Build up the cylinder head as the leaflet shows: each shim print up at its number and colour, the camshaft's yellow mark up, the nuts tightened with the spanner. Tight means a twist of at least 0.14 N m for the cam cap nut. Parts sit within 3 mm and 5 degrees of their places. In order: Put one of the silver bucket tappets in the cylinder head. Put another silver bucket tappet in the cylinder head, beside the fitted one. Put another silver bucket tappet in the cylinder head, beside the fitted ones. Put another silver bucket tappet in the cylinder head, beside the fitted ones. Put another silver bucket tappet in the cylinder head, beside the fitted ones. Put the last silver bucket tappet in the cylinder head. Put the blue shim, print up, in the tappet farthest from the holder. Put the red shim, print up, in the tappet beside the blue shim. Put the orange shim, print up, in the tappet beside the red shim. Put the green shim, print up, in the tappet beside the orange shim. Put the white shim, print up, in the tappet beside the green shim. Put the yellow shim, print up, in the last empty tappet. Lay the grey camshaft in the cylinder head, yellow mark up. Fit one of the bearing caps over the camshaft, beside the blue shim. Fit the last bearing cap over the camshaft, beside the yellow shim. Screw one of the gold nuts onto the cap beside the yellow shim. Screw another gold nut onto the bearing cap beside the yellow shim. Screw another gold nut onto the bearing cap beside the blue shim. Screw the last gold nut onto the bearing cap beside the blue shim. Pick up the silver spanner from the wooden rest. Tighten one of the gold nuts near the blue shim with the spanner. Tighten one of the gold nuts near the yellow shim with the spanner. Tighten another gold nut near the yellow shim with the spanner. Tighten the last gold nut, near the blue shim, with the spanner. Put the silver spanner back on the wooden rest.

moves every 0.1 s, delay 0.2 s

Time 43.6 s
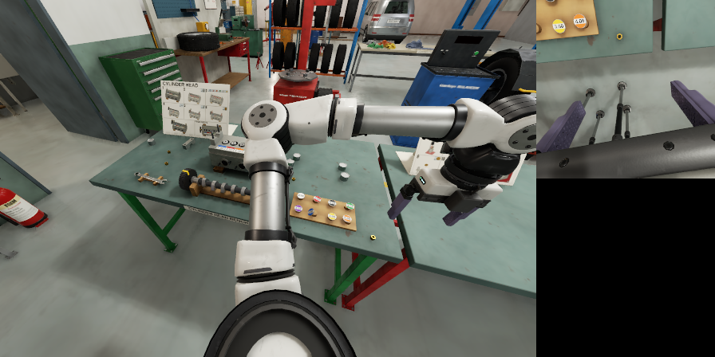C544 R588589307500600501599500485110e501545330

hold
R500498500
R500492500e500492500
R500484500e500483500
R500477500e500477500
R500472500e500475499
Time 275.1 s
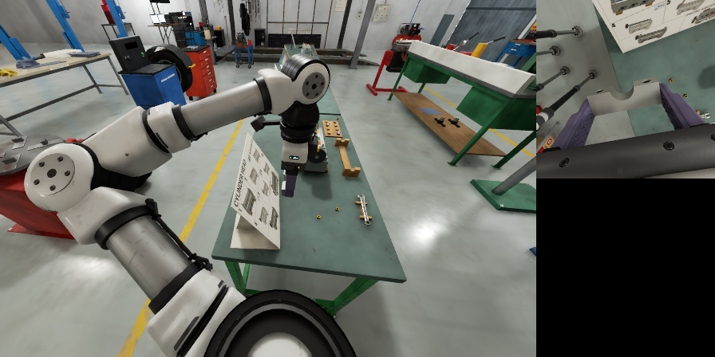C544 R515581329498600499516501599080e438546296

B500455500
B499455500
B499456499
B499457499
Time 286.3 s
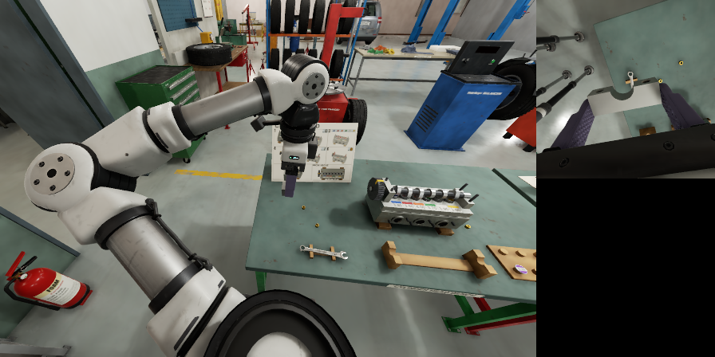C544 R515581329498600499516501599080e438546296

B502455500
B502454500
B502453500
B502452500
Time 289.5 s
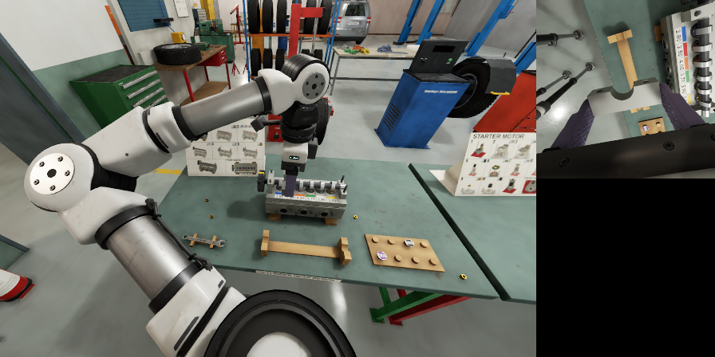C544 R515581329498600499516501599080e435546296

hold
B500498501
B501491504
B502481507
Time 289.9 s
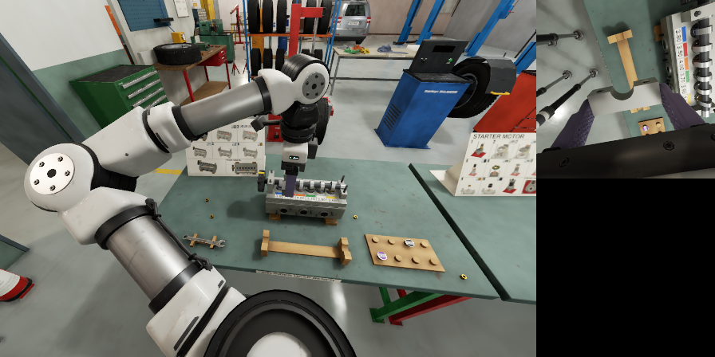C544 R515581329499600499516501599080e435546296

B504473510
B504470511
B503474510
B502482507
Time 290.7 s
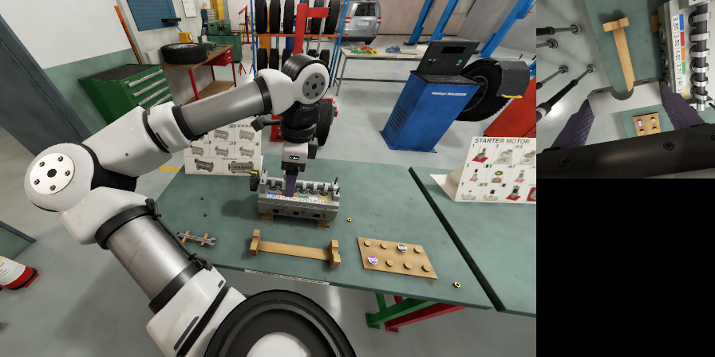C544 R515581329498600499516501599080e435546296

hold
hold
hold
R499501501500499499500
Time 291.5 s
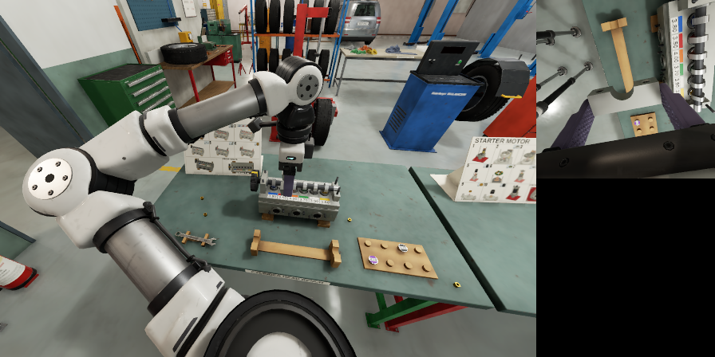C544 R513584332504600501511499599080e432551294

R471525534505485482500
R470526535506484481500
R469527535506483481500
R469526536506483481500
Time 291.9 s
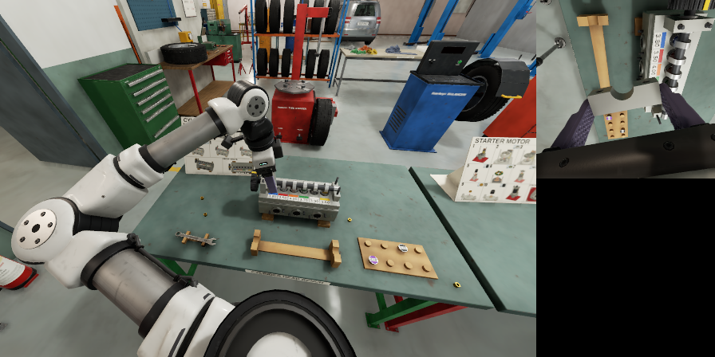C544 R503592344525596509492493599080e424564286

R469525536506484481500
R468525536506484481500
R467525537506483482500
R467525537506483482500
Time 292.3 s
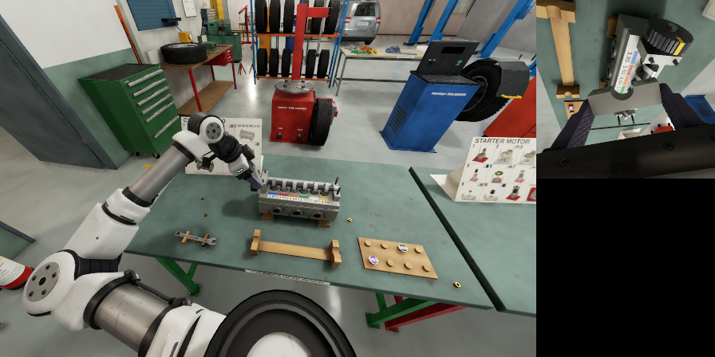C544 R491603359547585525467491594080e418586275

R469526536507483482500
R469528534507484482500
R472533531507486485500
R476538527506488488500
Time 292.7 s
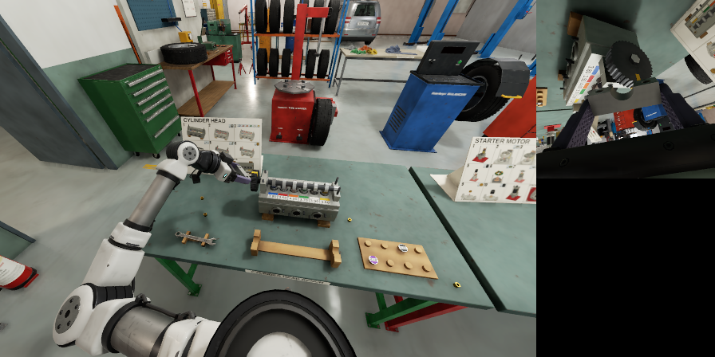C544 R478614374559568544444496582080e419605267

R481543522506490491500
R483547518507491493500
R484549517507492494500
R485549516506492495500
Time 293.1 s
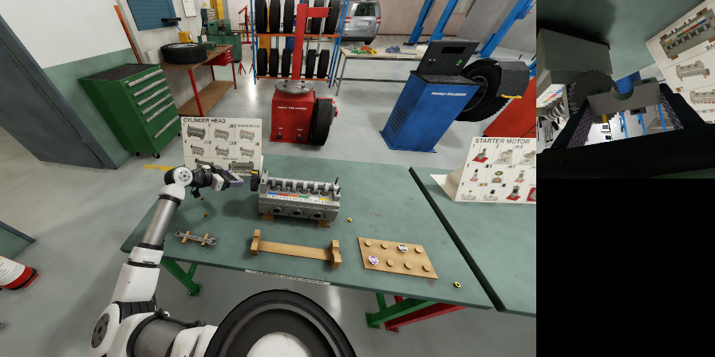C544 R468631385561553559431500572080e425622263

R485548515506492495500
R486546513506493496500
R490539510504495497500
R494532507502497498500
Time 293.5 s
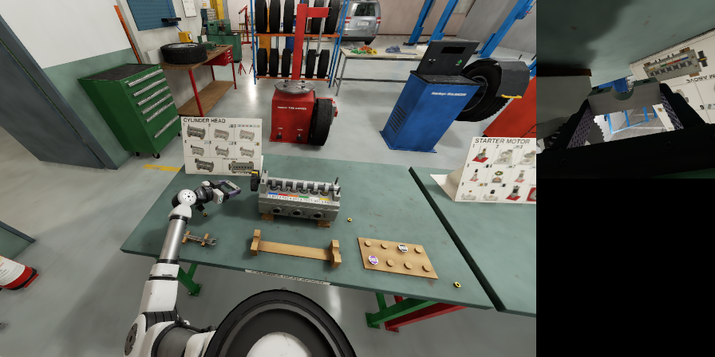C544 R461653392557541571422499563080e437640261

R497522503501498499500
R499514501
R500508500
R500504500
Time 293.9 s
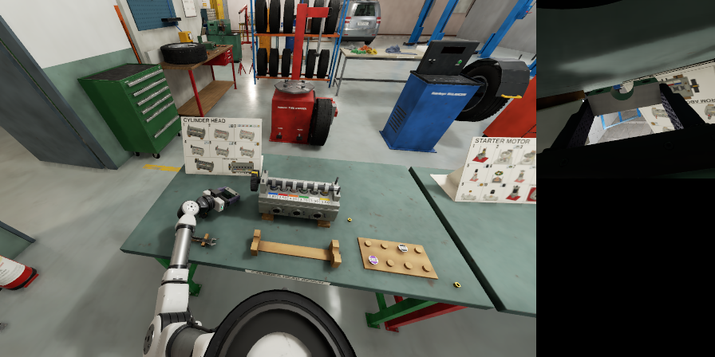C544 R459664394556538574420499561080e442644261

R500502500
hold
hold
R500501500500500501518
hold
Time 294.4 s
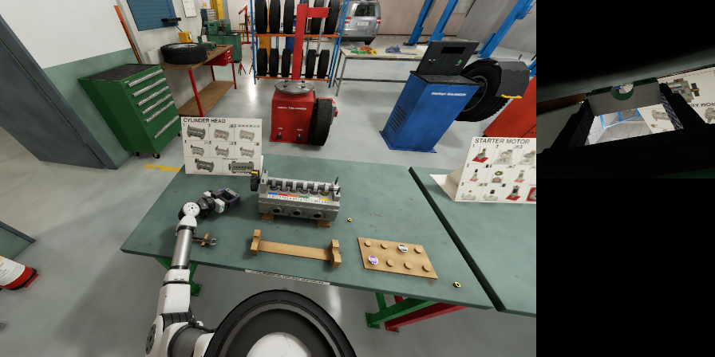C544 R459665394556538574420500561080e442645261

hold
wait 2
R500500500500500500500
R500500500496500502500
R500501500490500507500
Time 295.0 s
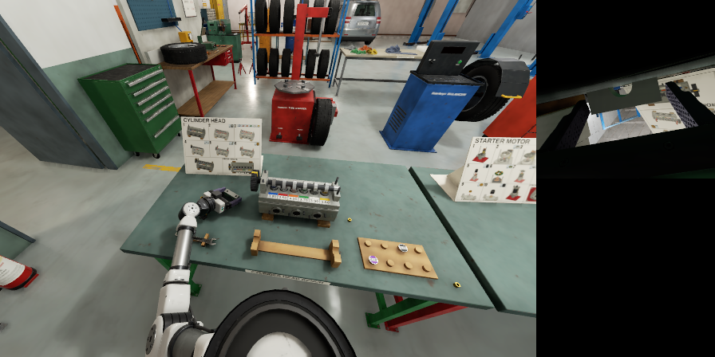C544 R459665394556538574420499561098e442645261

R500501500484500513500
R500501499478500517500
R500502499474501520500
R499503498472501522500
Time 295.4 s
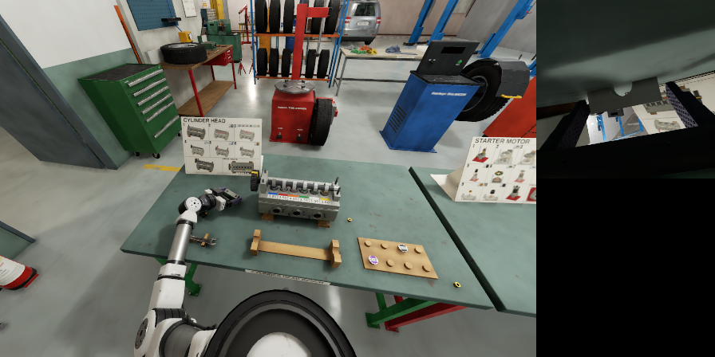C544 R459665394551552568420499561098e436638263

R498503498470500523500
R497502498470500523500e503450557
R498501498472500522500
R498502498475500519500
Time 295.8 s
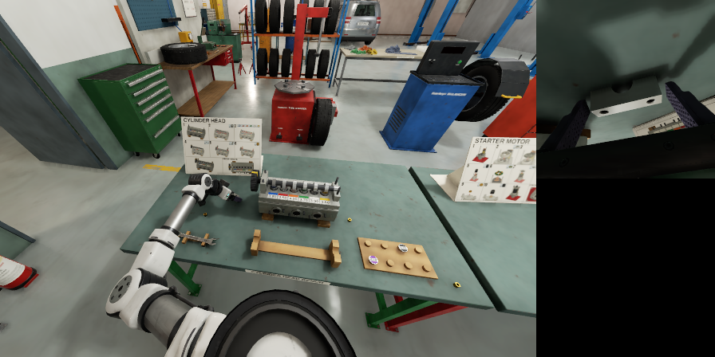C544 R459667393526590535421499561098e428611286

R498501499481500515500
R499500499487500510500
R500500499493500506500
R500500499497500503500
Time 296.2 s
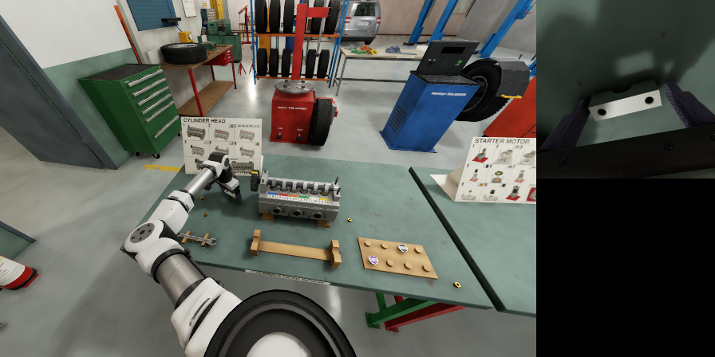C544 R458667393504600507421499562098e434601301

hold
hold
hold
R501500500501497499500
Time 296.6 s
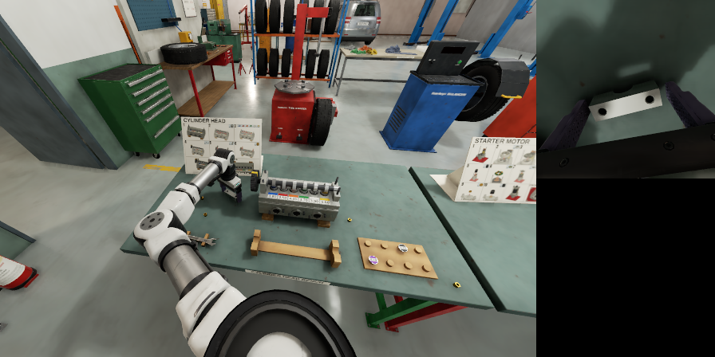C544 R458667393498600500421498562098e437599304

R501499501501495498460
R500499501501496498460
R500500500501498499460
R500501499500499500460
R500501500500500500460
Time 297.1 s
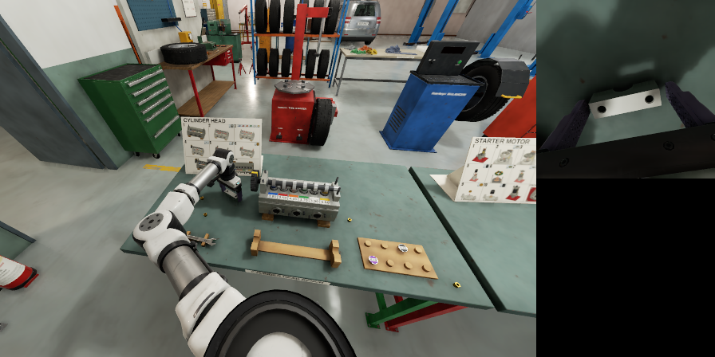C544 R458667393500600502418499558084e436600304

R500501500500500500490
R500499500500500500490
R500493500500500500490
R501485500
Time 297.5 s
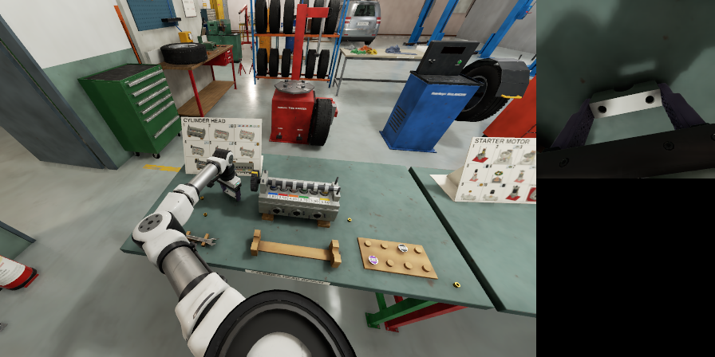C544 R458667393500600502418499557080e436600304

R502473500500501500500
R505464499500502500500
R509455499500503500500
R512451498500503500500
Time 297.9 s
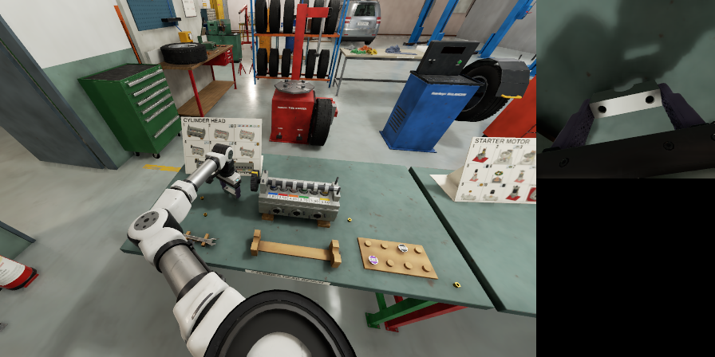C544 R459659393500600502419499558080e435597303

R514447498500504500500
R516447497499504500500e502478505
R517446497499505500500e504476507
R518448497500505500500e505474507
